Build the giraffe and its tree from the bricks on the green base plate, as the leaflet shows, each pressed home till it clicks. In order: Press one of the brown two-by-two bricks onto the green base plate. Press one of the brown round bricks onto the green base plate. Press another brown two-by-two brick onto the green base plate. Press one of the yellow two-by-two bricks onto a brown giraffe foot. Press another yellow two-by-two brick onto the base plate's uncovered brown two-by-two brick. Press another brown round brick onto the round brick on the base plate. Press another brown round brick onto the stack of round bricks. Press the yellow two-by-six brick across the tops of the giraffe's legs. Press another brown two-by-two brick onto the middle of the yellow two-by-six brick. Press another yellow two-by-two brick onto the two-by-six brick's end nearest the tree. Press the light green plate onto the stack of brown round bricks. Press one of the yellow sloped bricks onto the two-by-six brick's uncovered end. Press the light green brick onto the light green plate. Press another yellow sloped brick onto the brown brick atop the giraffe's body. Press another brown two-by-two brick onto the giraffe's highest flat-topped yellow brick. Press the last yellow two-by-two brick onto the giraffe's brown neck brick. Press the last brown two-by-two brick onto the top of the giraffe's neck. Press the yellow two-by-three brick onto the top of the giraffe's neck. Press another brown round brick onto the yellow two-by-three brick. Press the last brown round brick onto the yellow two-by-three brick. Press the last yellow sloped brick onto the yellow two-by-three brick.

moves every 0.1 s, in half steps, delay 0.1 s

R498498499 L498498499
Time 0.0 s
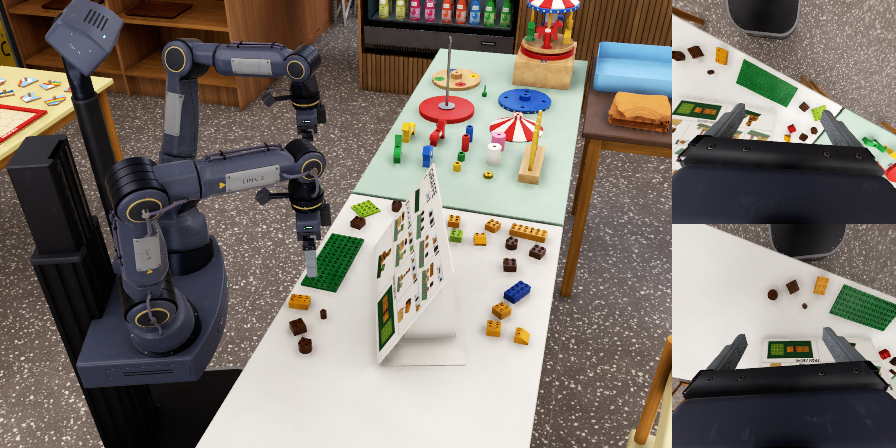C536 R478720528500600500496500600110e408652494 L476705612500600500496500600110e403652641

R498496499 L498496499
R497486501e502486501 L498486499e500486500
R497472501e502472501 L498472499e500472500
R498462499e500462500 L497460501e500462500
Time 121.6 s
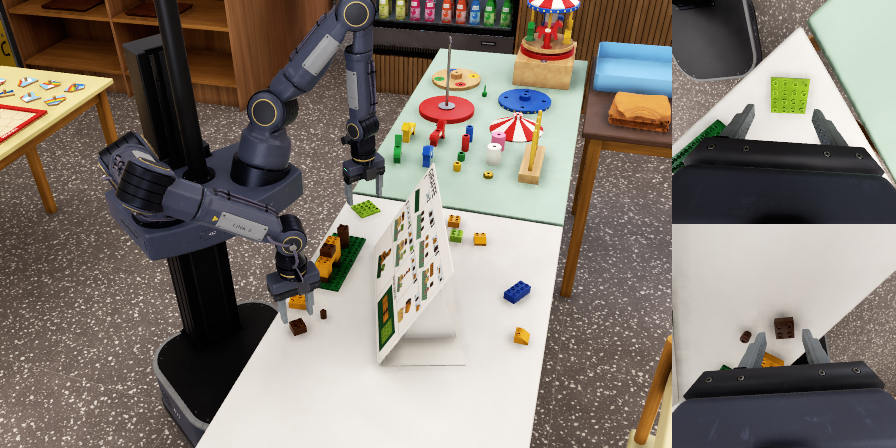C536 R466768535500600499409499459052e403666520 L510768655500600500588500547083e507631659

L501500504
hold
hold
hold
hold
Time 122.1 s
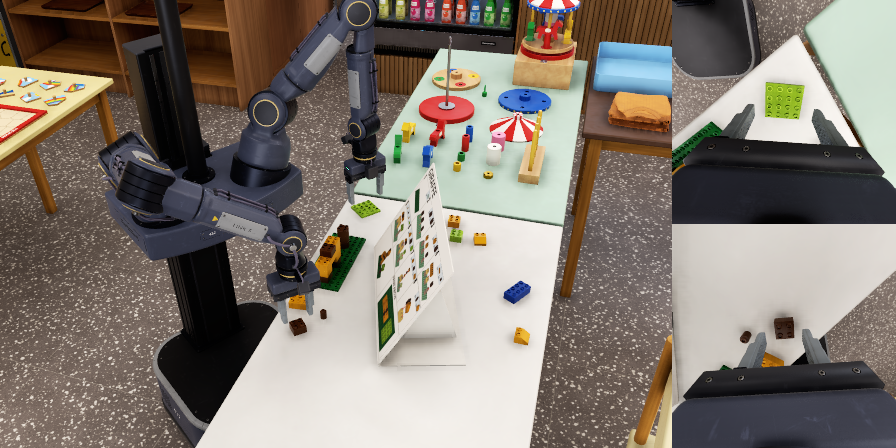C536 R466768535500600499409499459052e403666520 L510768656500600500588500548083e507632659

hold
L497532501
L497562501500500500471
L497552501
L497522501
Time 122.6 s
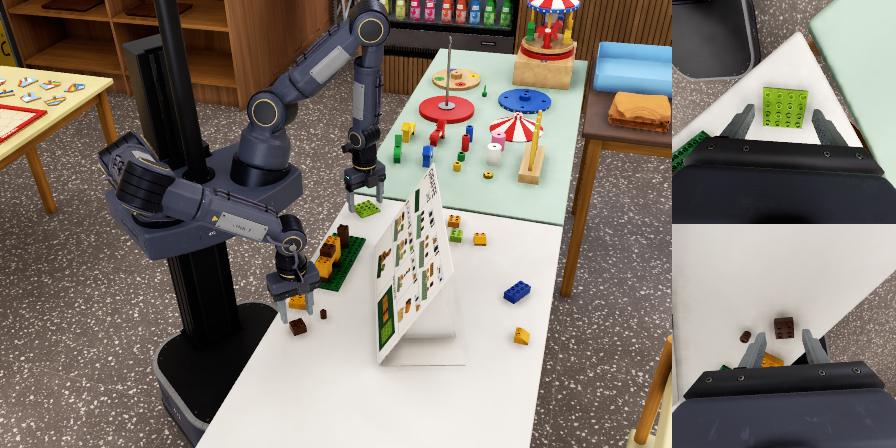C536 R466769535500600500409499459052e403666520 L510778656499600500588500548083e517641651

L497506501
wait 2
L498498499500500500490
L498498499500500500490
L498496499501502498500
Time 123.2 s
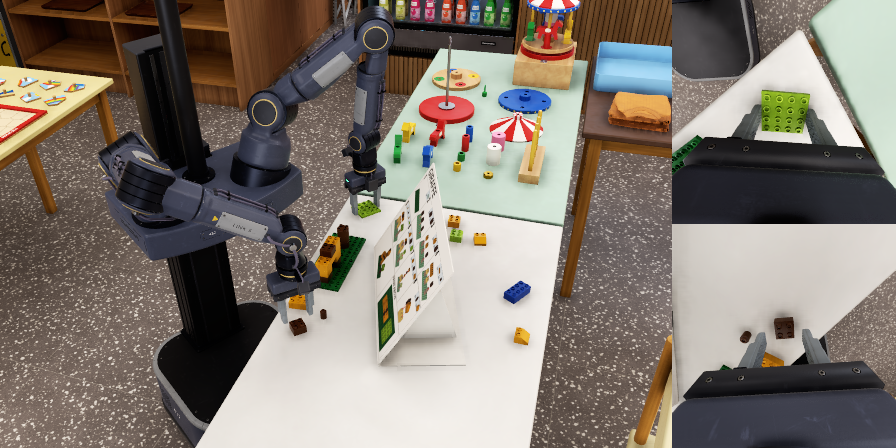C536 R466768535500600499409499459052e403666520 L510779656500600500588500548063e517642650

L497476497501506498500
L495456490500514500500
L489448467500524500500
L485448447500532500500
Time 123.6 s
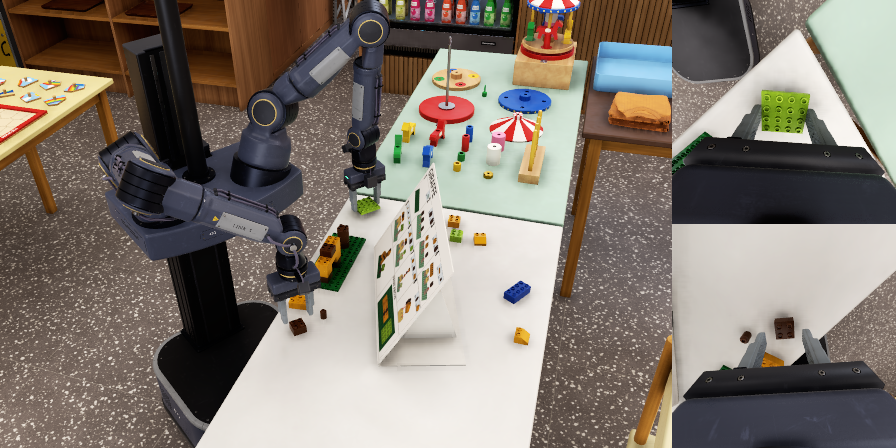C536 R466768535500600499409499459052e403666520 L510772654500600500591500541063e510634651

L483456434500536500500
L484464426500538500500
L482472423500538500500
L480474423500536500500
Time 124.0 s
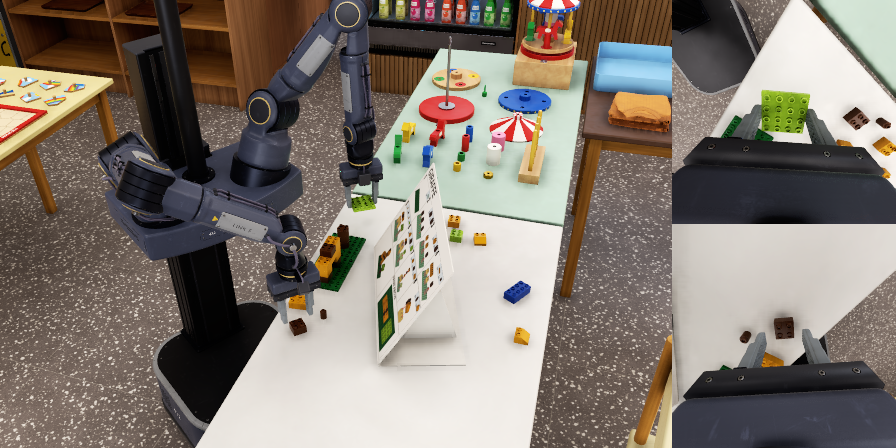C536 R466768535500600499409499459052e403666520 L507764639500600501599500515063e501626645

L476474423499536502500
L472474424497538501500
L465474430498538499500
L459476437500536500500
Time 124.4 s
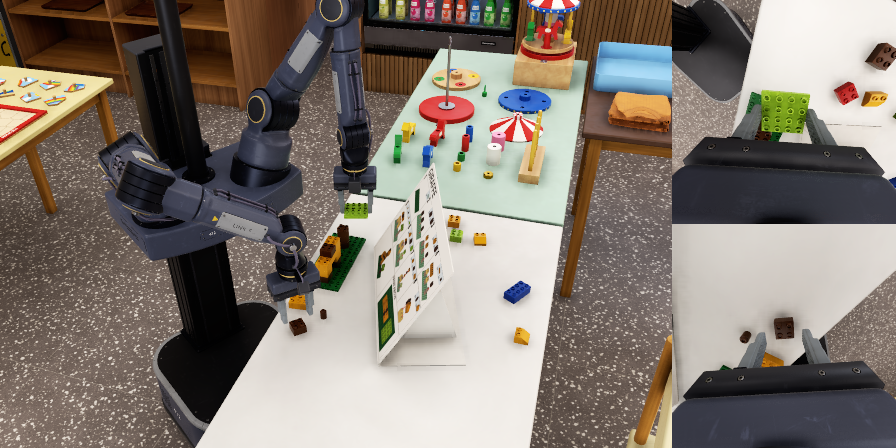C536 R466768535500600499409499459052e403666520 L501758622500600500599500486063e495623642

L461496452500530500500
L467516466500524500500
L480524483499514502500
L492522498
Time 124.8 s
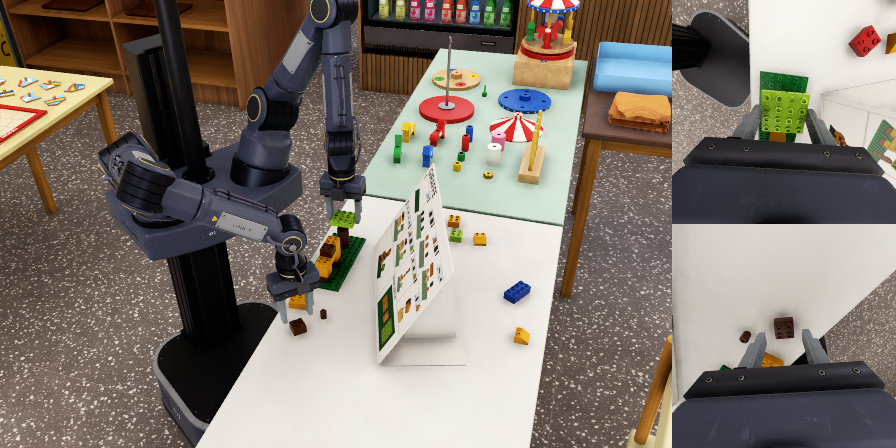C536 R466768535500600500409499459052e403666520 L494758613500600501594500465063e494625632

L499512504498500499500
L499502502
hold
hold
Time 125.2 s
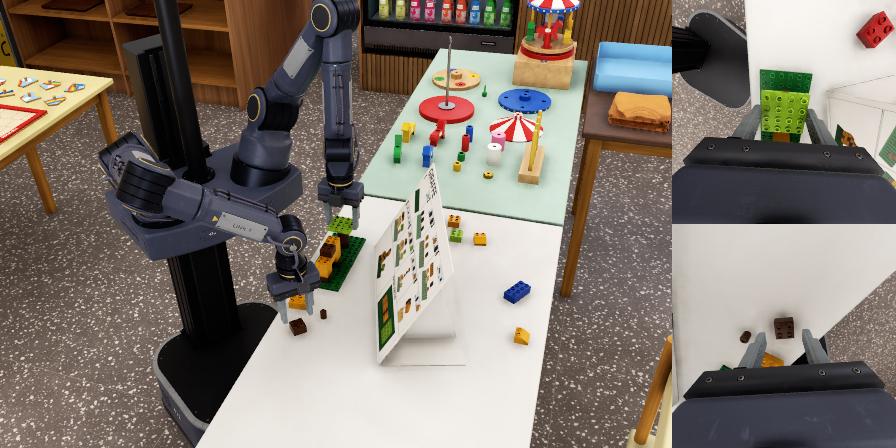C536 R466768535500600500409500459052e403666520 L493761613500600500594500465063e494626630

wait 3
L499502502
L499504502
L498506499
L498508499
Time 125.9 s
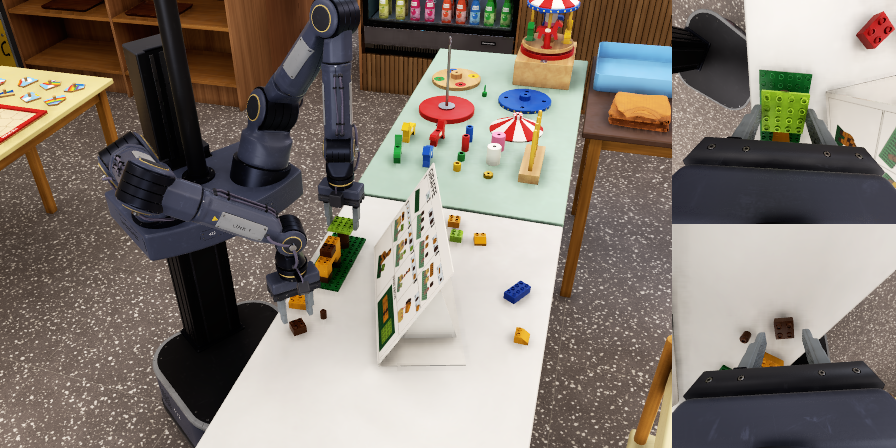C536 R466768535500600500409500459052e403666520 L494762613500600500594500465063e494626628

L497510501
L499514502
hold
hold
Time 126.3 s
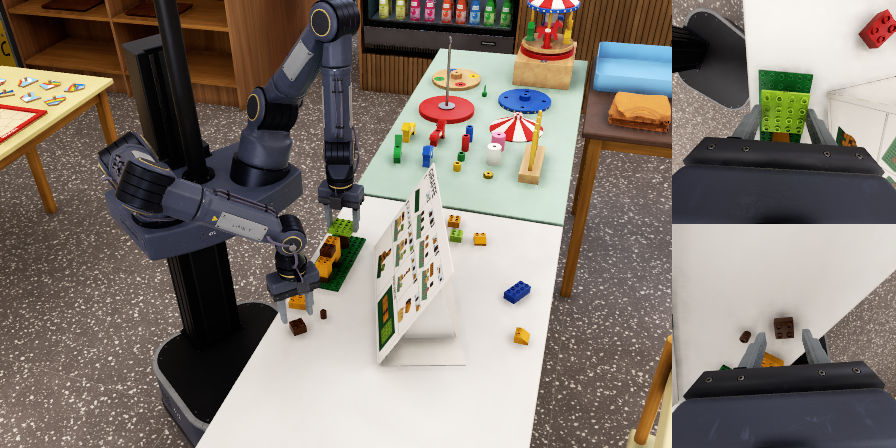C536 R466768535500600500409500459052e403666520 L494763613500600500594500465063e494627626

hold
L499502502500500500510
L499498502
hold
hold
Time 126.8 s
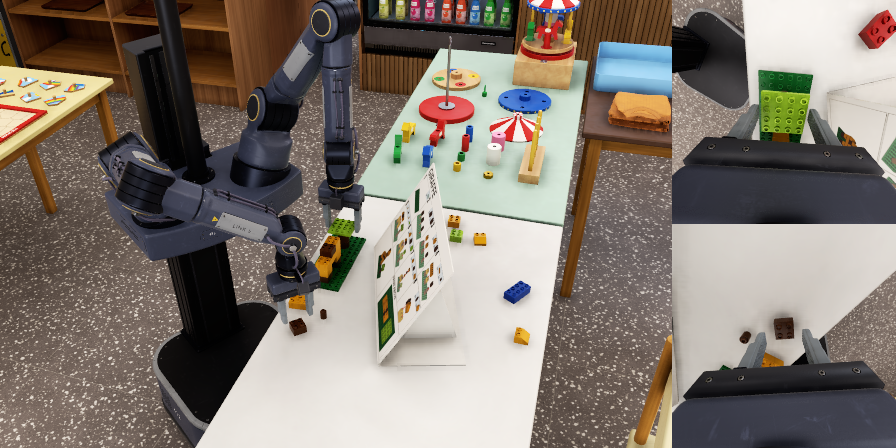C536 R466769535500600500409499459052e403666520 L494763613500600500594500465073e494627627

hold
L498496499
L498478499
L505460506500498500479
L534466525500496500500
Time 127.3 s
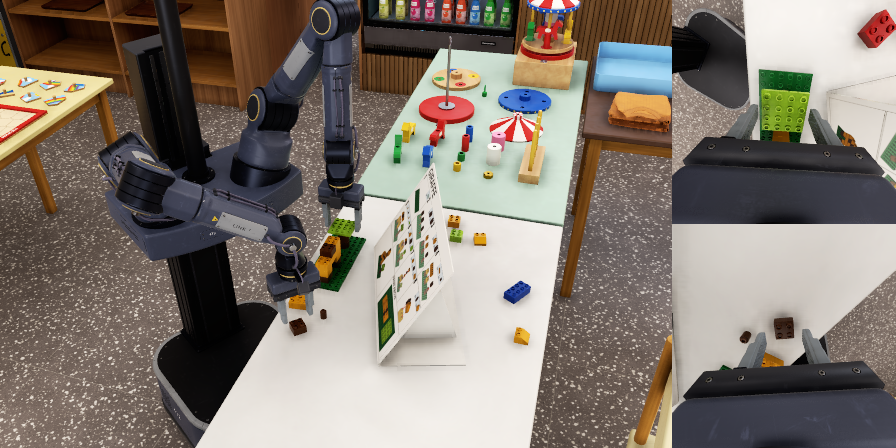C536 R466768535500600500409500459052e403666520 L494760612500600500594500465073e494624634

L566484544500494500500
L584498552500492500500
L586508552500492500500
L586512548500492500500
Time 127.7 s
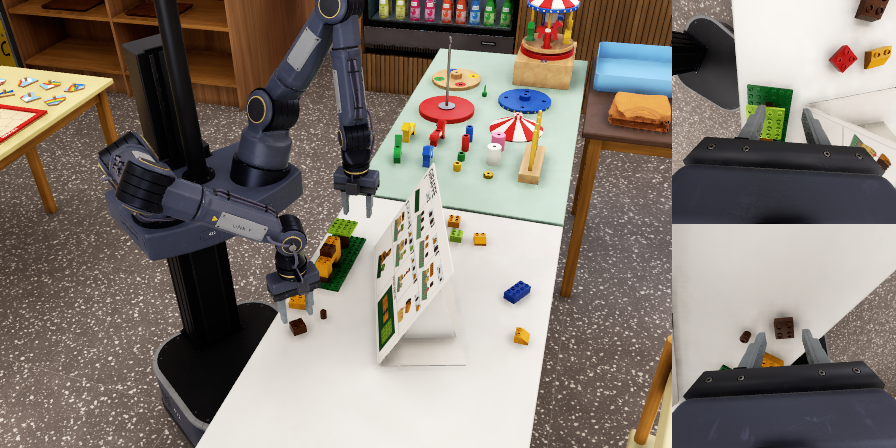C536 R466768535500600500409500459052e403666520 L508757622500600500595500470052e500625649

L591514545500490500500
L595514536501492498500
L598514522501492498500
L599514506501492498500
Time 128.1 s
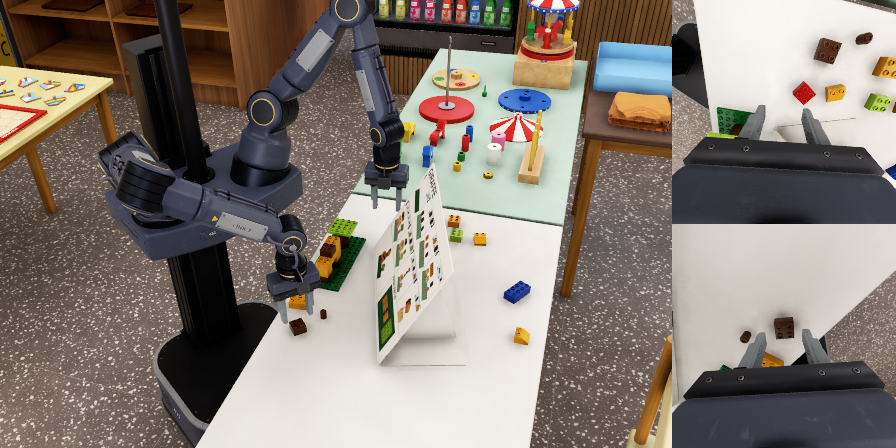C536 R466768535500600499409500459052e403666520 L529760630500600500597500476052e508632656

L596512495500492500500
L595512484500492500500
L596514474501492498500
L591512466501492498500
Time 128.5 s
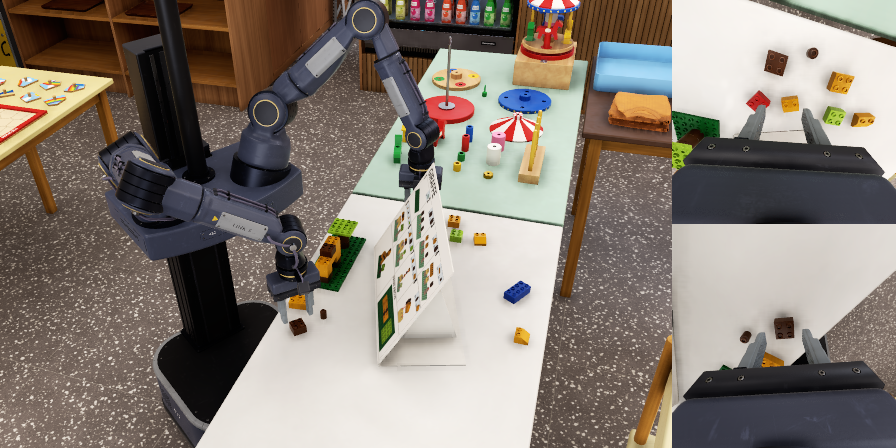C536 R466768535500600499409499459052e403666520 L551764628499600500598501482052e517642655

L590510459499492497500
L589510459499492497500
L586512460501492498500
L577510463501494498500
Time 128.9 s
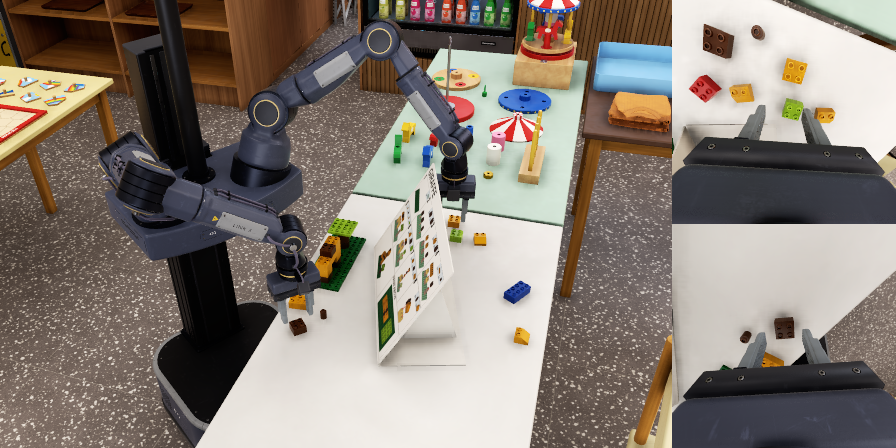C536 R466768535500600499409499459052e403666520 L572767619500600500599500488052e525655649

L562506471501494498500
L544502480
L530502486498498499500
L513500493498498499500
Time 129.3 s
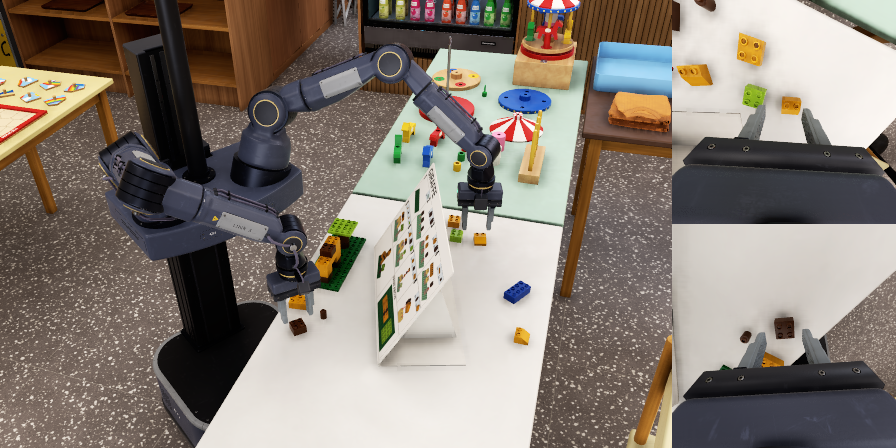C536 R466768535500600499409499459052e403666520 L584768613500600500600500492052e529664644

hold
hold
hold
hold
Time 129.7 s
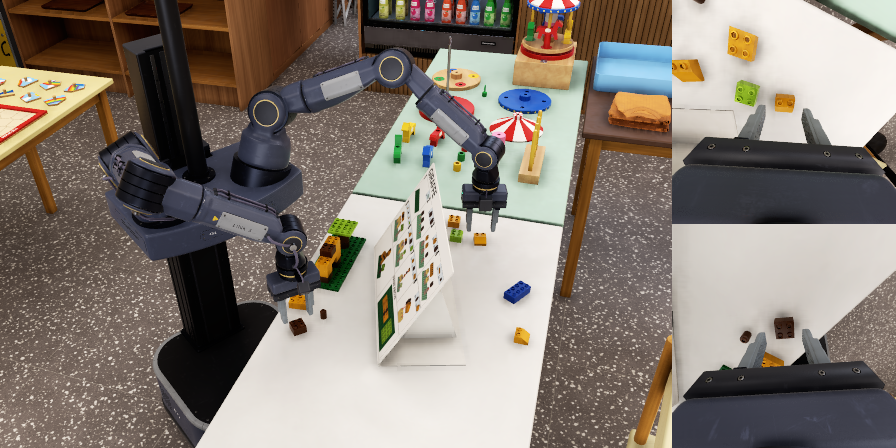C536 R466768535500600499409499459052e403666520 L585769613500600500600500492052e529664644

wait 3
L498526499
L499550497500500500471
L499544497
L498522499
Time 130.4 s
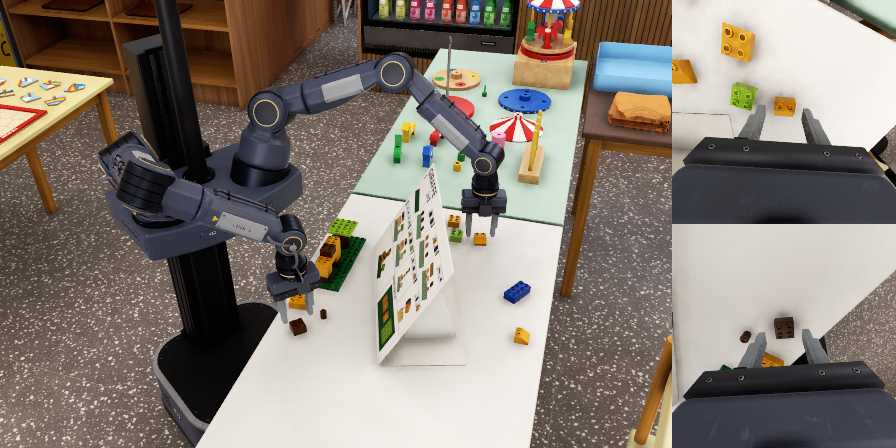C536 R466768535500600499409499459052e403666520 L585776613499600500600501492052e531670643

hold
hold
L498498499
L498498499501500498490
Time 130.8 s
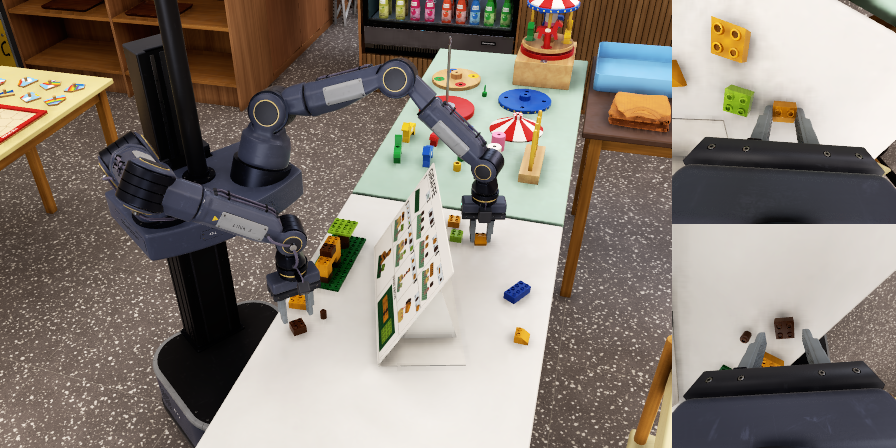C536 R466768535500600499409499459052e403666520 L585777613500600500600500492031e531671643

L498498499501500498490
L496484501
L493462502500502500500
L478440510500504500500
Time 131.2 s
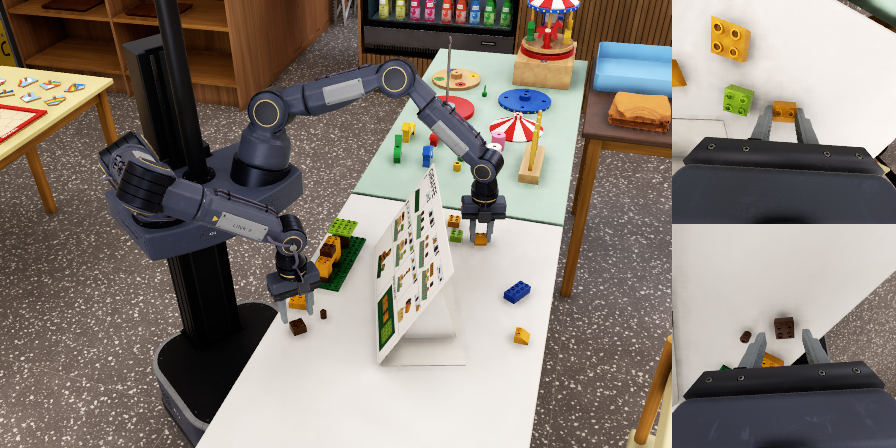C536 R466769535500600499409499459052e403666520 L585776613500600500600500492030e530668643

L451428522500506500500
L427434533500506500500
L412456539499506502500
L405474543499506502500
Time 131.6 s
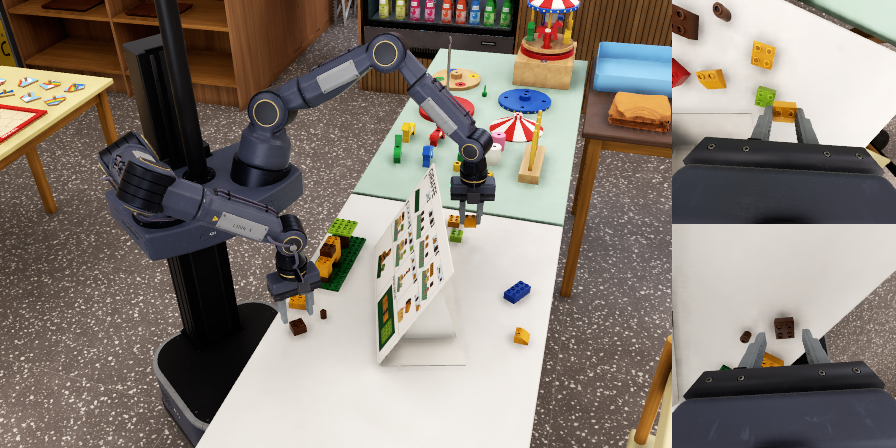C536 R466768535500600500409499459052e403666520 L574762618501600500599499488030e522649650

L400484544500506500500
L397488541502506501500
L395488534501506503500
L393486519499506502500
